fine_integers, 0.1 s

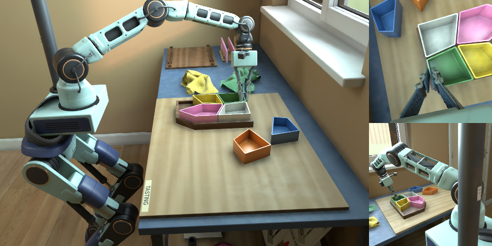R 669 91 65, -2 -32 -95, -100 1 2, 7. Base. Camera 435 -1119 642, -1 87 -49, 100 -2 -5
66927,9084,6478,20258,-20445,3190,705,0,0,0

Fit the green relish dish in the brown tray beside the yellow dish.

66913,9093,6463,20250,-20423,3145,2200,-11,-4,0
